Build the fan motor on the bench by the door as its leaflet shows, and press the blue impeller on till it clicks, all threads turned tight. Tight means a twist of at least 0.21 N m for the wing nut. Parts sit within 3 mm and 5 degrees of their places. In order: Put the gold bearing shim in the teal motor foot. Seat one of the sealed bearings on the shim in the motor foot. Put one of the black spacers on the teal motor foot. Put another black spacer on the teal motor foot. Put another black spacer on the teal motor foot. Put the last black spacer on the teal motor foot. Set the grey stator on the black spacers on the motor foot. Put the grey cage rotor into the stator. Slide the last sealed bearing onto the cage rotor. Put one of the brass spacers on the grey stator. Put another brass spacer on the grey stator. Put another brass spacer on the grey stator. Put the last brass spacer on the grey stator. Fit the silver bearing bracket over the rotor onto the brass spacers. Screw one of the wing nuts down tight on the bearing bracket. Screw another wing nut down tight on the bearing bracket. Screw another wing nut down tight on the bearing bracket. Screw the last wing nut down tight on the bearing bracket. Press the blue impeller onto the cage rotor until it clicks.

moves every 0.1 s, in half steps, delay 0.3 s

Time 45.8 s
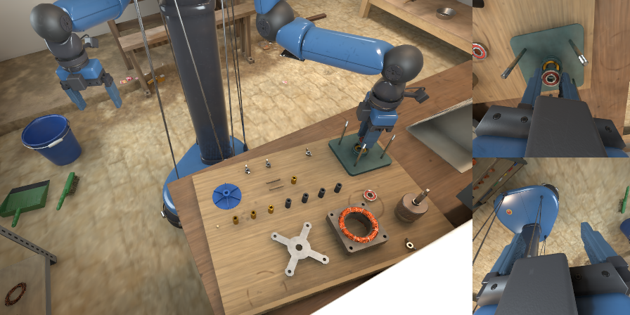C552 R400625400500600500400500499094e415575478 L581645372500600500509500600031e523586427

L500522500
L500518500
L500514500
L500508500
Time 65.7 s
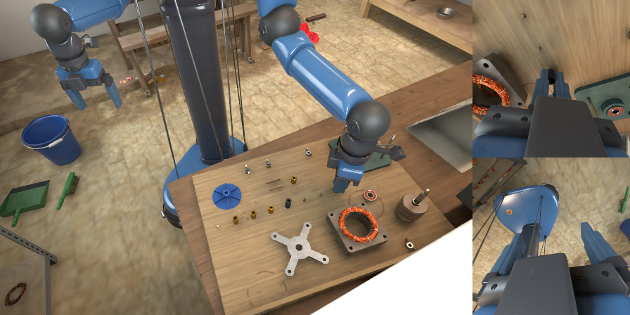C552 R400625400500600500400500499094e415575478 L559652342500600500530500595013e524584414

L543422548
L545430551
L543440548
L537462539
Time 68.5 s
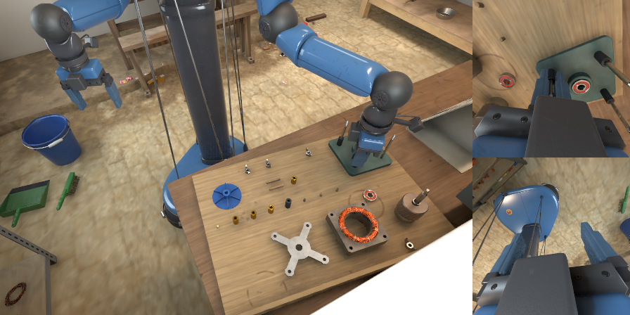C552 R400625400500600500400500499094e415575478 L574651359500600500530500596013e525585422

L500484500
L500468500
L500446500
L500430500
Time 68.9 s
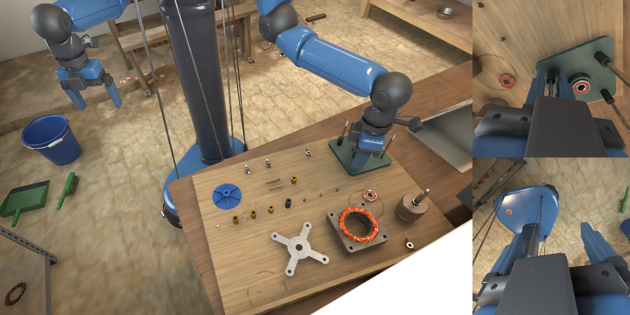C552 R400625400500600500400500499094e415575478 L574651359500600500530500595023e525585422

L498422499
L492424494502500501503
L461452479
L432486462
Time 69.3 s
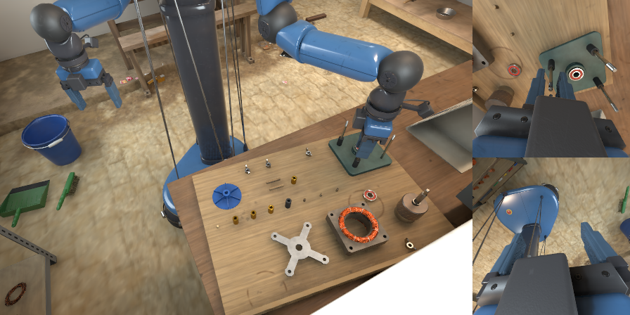C552 R400625400500600500400500499094e415575478 L574638359501600500530500596023e525585422

L417512455
L415522454
L415528454
L415528454499500502500
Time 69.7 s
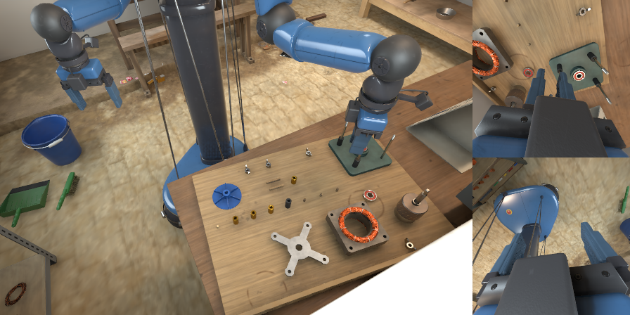C552 R400625400500600500400500499094e415575478 L562631352500600500530499595026e522585421

L417528452
L418528453
L420526457
L427522461
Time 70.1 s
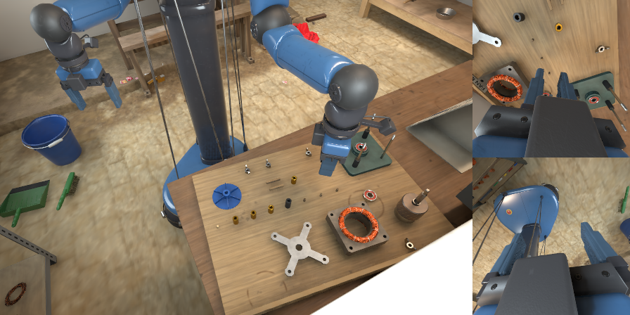C552 R400625400500600500400500499094e415575478 L543637342500600500530499595026e520585418

L446516469
L467510481
L485504490
L496502499
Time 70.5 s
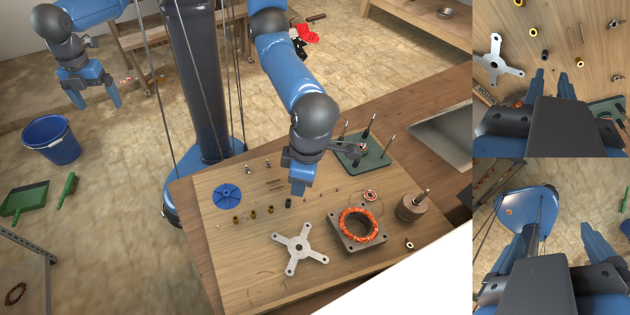C552 R400625400500600500400500499094e415575478 L528642334500600501530499595026e517584413

hold
hold
L500510500
L498524499
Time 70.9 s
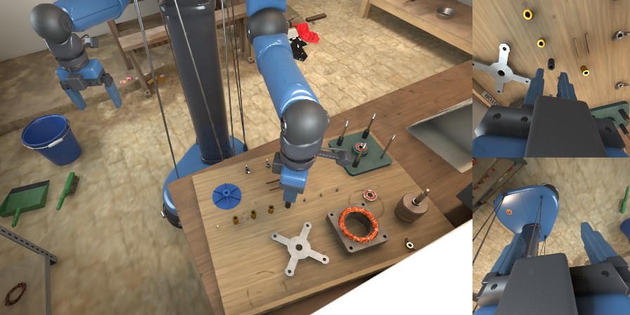C552 R400625400500600500400500499094e415575478 L526643333500600500530500596026e517584412

L498536499
L499544502
L499538502
L500526500500500500484
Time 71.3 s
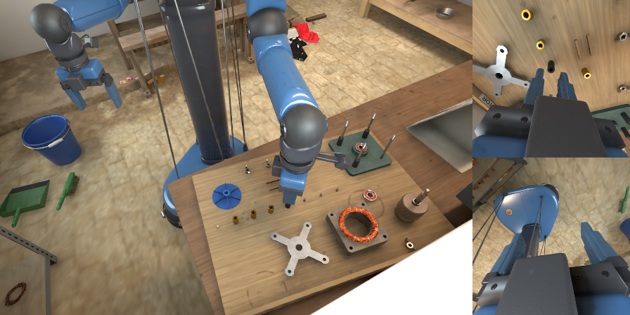C552 R400625400500600500400500499094e415575478 L526648333500600500530500595026e517584412

L500514500
L500506500
hold
hold
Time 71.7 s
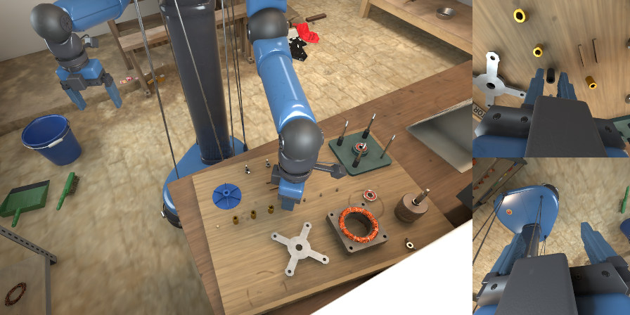C552 R400625400500600500400500499094e415575478 L526654333500600500530500595026e517583411

hold
L500498500500500500495
hold
hold
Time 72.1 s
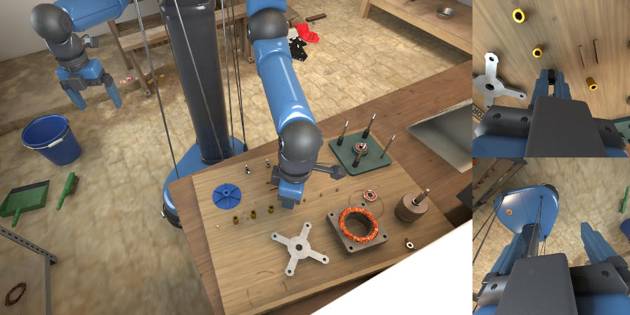C552 R400625400500600500400500499094e415575478 L526654333500600500530500595013e517583411

hold
L502484501
L507466504500496500500
L526452512500482500500
L547446524500466500500
L569448534500452500500
L583456541500442500500
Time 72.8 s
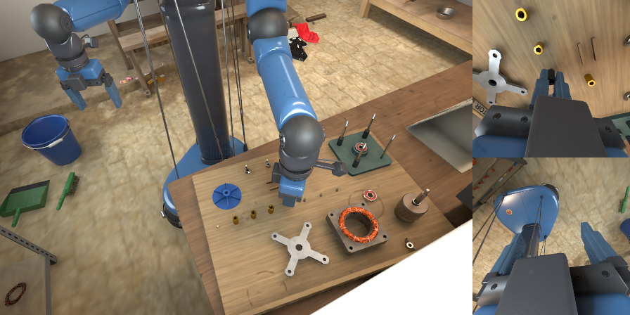C552 R400625400500600500400500499094e415575478 L527649333500600500527500596013e517584413

L589460542500438500500
L589460540503438499500
L588460541503438499500
L588460541501438498500
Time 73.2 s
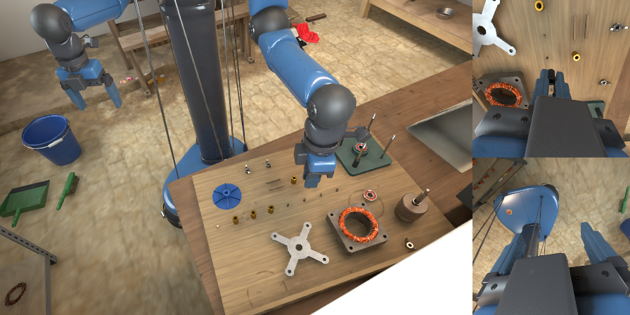C552 R400625400500600500400500499094e416575478 L543639341499600499489501599013e520585418

L589462542501438498500
L589464542501438498500
L591474543500436500500
L594486543500434500500
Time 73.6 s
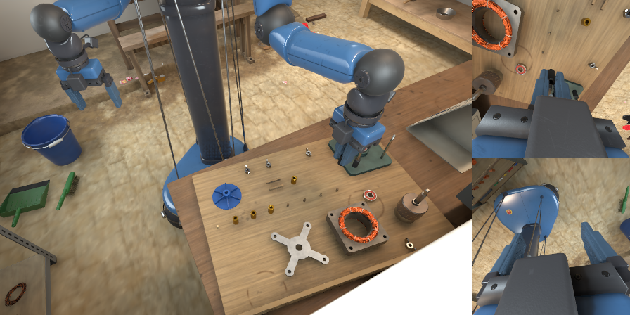C552 R400625400500600500400500499094e416575478 L562630350500600499444500583013e524585419

L588496541503438499500
L581498537503444499500
L561500528500458500500
L540502519500472500500
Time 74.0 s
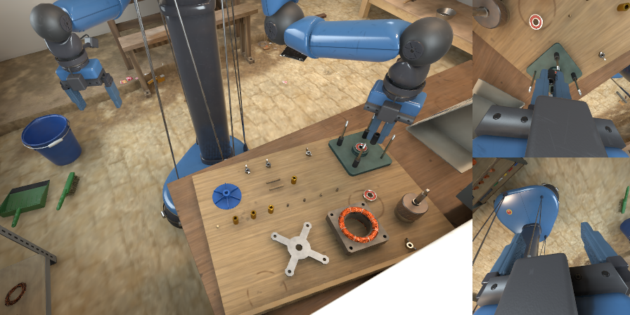C552 R400625400500600500400500499094e416575478 L582625359500600499412500547013e531583417

L519500510501486498500
hold
hold
hold
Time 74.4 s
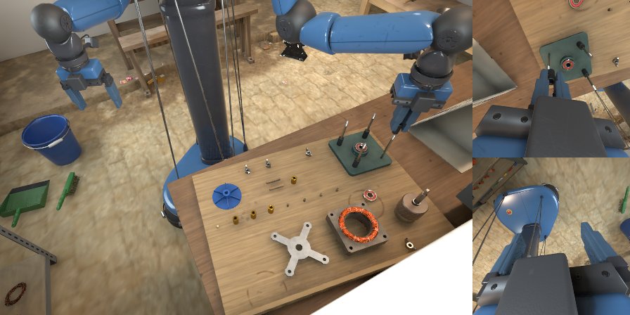C552 R400625400500600500400500499094e416575478 L594625365499600500402499520013e535582417

L498512499
L498524499
L500530500
L500532500
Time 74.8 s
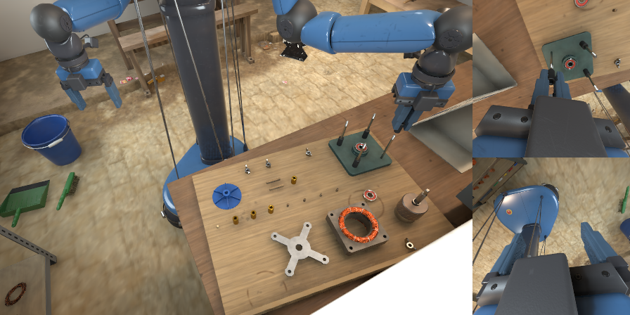C552 R400625400500600500400500499094e415575478 L594625365500600500402500520013e535582417

L500548500
L500566500
L500574500
L500572500
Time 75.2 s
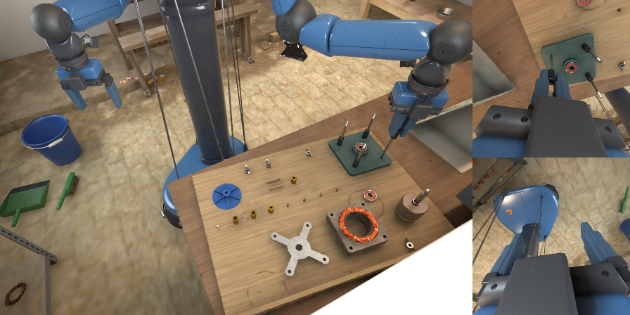C552 R400625400500600500400500499094e415575478 L594631365500600500402500520013e535583417

L500556500
L500534500
L500514500
hold
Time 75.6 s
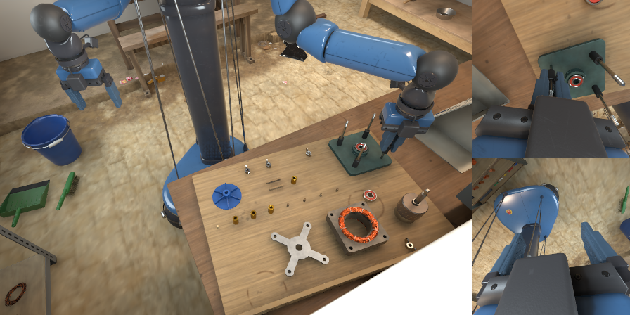C552 R400625400500600500400500499094e415575478 L594649365499600500402499520013e535583417

hold
L499500502500500500510
hold
hold
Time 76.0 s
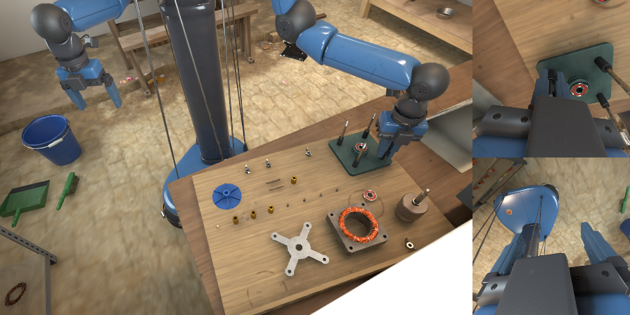C552 R400625400500600500400500499094e415575478 L594652365500600500402500520013e535583417

L500500500
L500490500
L500474500
L500452500
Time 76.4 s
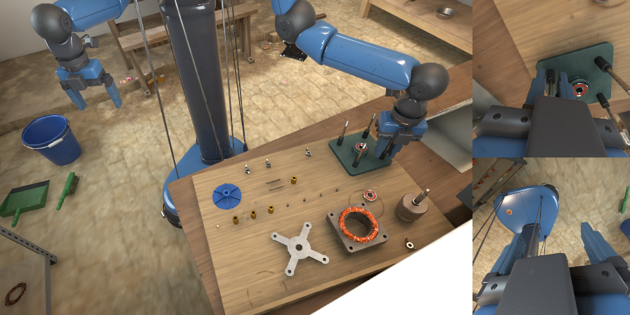C552 R400625400500600500400500499094e415575478 L594652365500600500402500520023e534583417

L500430500
L494418494500498500500
L486416481500494500500
L469442460500490500519
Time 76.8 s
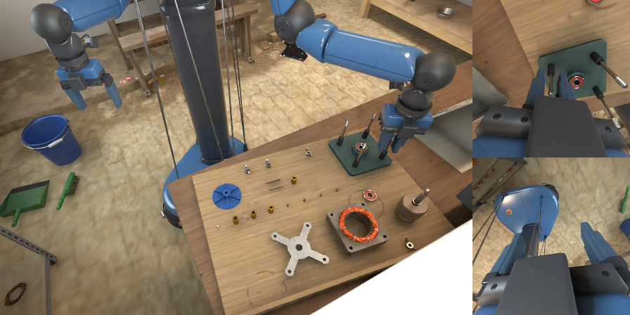C552 R400625400500600500400500499094e415575478 L594642365500600500402500520023e534583418

L449482433502484501500
L435510417502480501500
L433518413499478502500
L433518413499476502500
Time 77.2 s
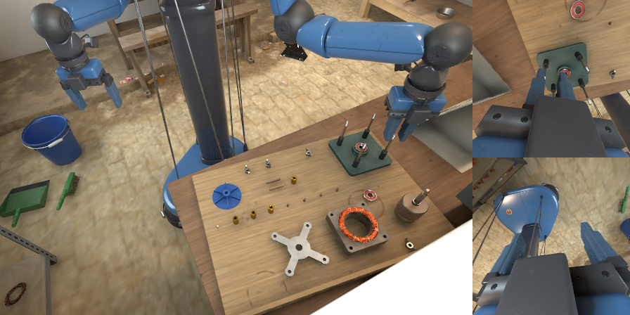C552 R400625400500600500400500499094e415575478 L589630359501600500401501514023e534583416

L433516413500478500500
L432518414498478499500
L433518413497478501500
L435516414499478502500
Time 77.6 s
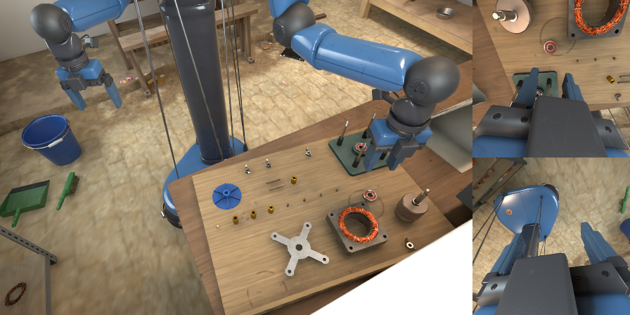C552 R400625400500600500400500499094e415575478 L573634337500600501400500495042e532580405

L439516419499480502500
L449514433497482501500
L462508453497488501500
L477504473500494500500
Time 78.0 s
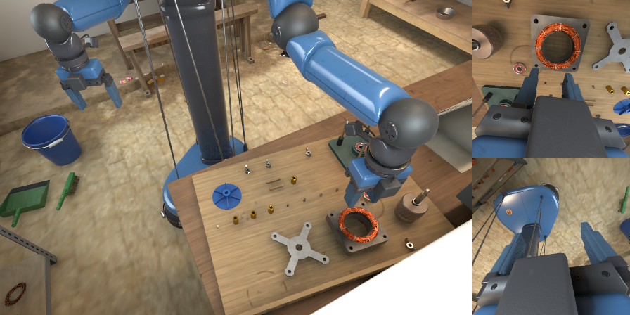C552 R400625400500600500400500499094e415575478 L558638319500600501402500478042e530575393

L492500490
hold
hold
hold
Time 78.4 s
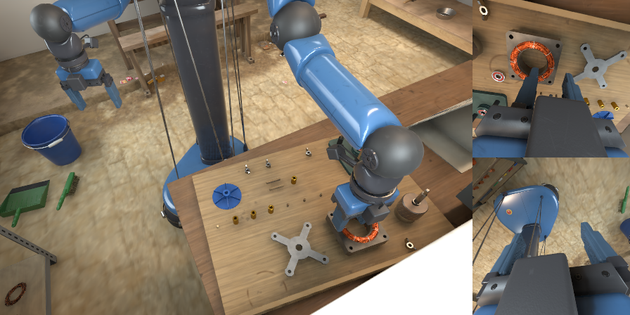C552 R400625400500600500400500499094e415575478 L553639311500600501404500472042e529572387

L500516500
L502534501
L502552501
L500562500
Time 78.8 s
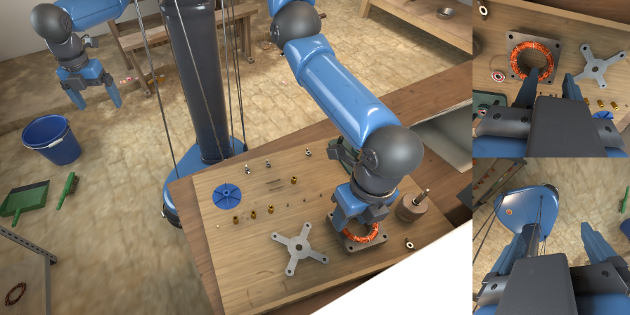C552 R400625400500600500400500499094e415575478 L553640312500600500404500473042e529572387

L500554500
L500538500497500501473
L500520500
hold
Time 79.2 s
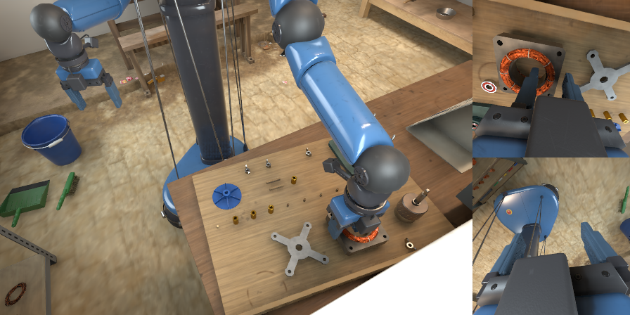C552 R400625400500600500400500499094e415575478 L553652312500600501404500473042e530570384

L500500500
hold
hold
hold
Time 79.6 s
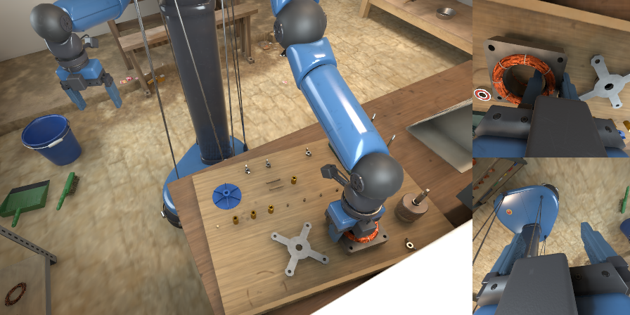C552 R400625400500600500400500499094e415575478 L553655312500600499404500472026e530569384

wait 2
L502484504
L503464509
L512438525
L521422548
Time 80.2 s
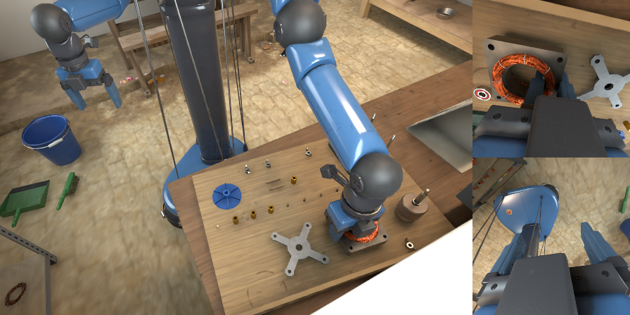C552 R400625400500600500400500499094e415575478 L553655313499600500404499473026e530570385

L524412569
L525414574
L527422575
L528432574
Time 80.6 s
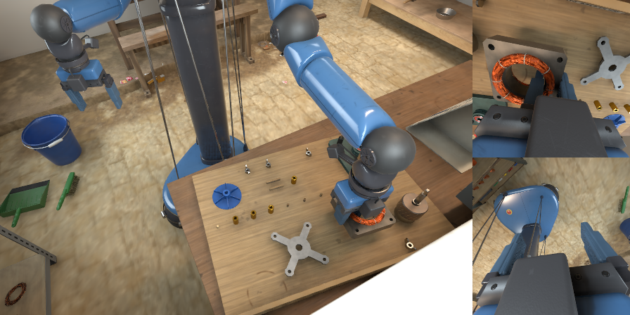C552 R400625399500600500400500499094e415575478 L556642322498600499404498472026e529577397

L529436576
L531444580
L531460588
L532476593
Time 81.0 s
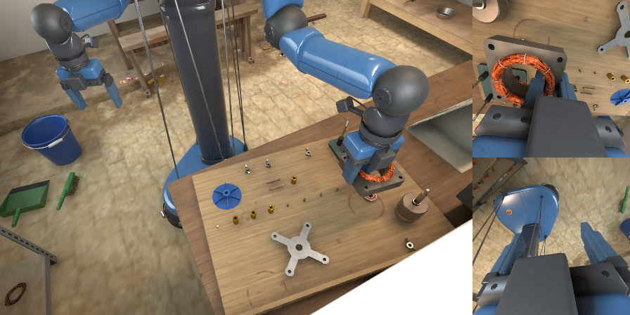C552 R400625400500600500400500499094e415575478 L562629339498600499404498473026e527582410

L531486595
L531490588
L525492567503498495500
L518492545
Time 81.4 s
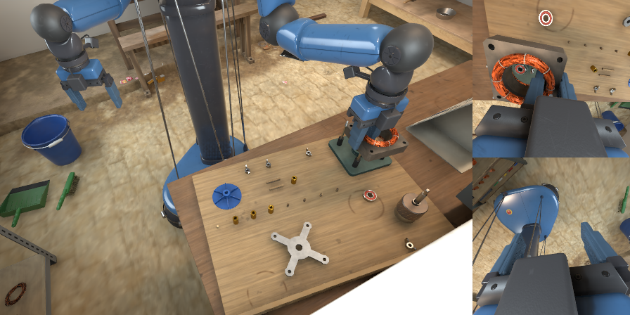C552 R400625400500600500400500499094e415575478 L569625358498600499404498473026e524585422

L509490523
L503490507
hold
hold
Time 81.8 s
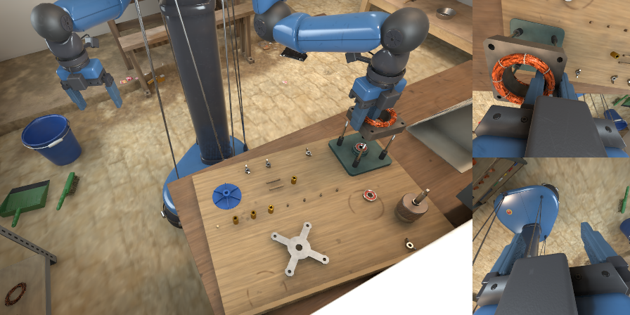C552 R400625400500600500400500499094e415575478 L572626369498600500404498472026e521586427

L499488502500500493500
hold
L499496502502500494500
L501508503501500491500
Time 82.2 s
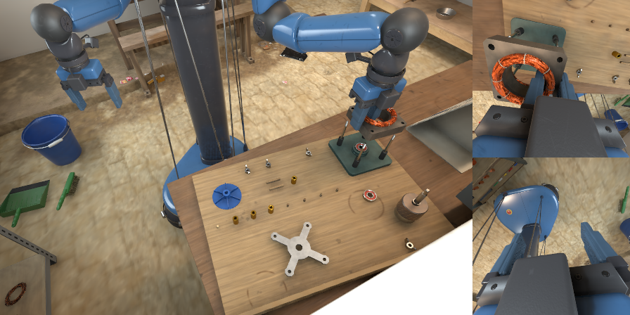C552 R400625400500600500400500499094e415575478 L573626369499600500404499472026e521586427

L501516503
L499516502
L499512502
L499512502
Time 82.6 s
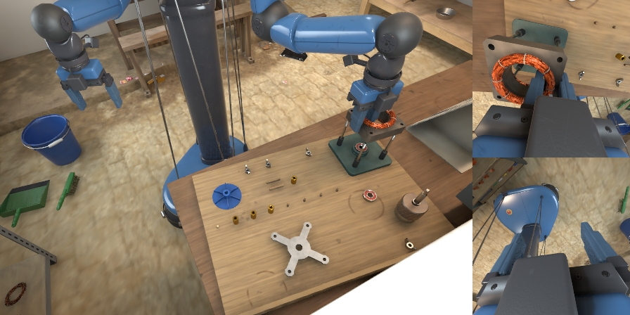C552 R400625400500600500400500499094e415575478 L573630369501600500404501472026e520586429

L499520502
L500528500
L499534502
L499536502
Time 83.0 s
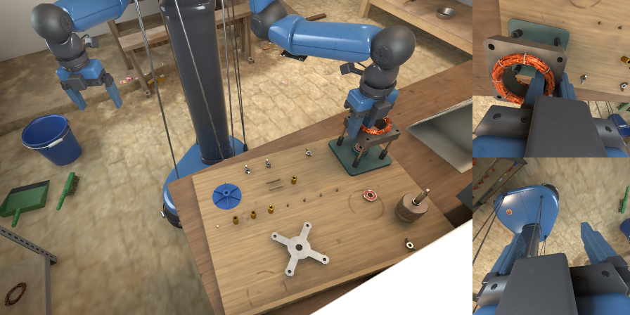C552 R400625400500600500400500499094e415575478 L573636369501600500404501472026e519586429

L499530502
L499520502
L499506502
L499496502
